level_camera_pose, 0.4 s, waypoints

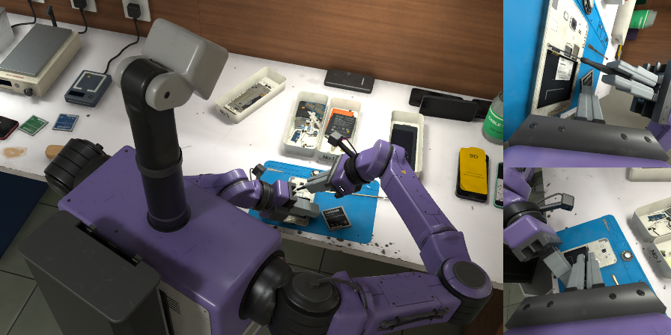R 143 1095 913, -65 71 27, 39 0 92, 7. L 142 1132 867, 88 47 7, 47 -88 -5, 0. Base. Camera 1165, 0 75 66, 100 0 0
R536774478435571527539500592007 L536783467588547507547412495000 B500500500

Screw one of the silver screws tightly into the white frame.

R536773478435571528540500592000 L535783467
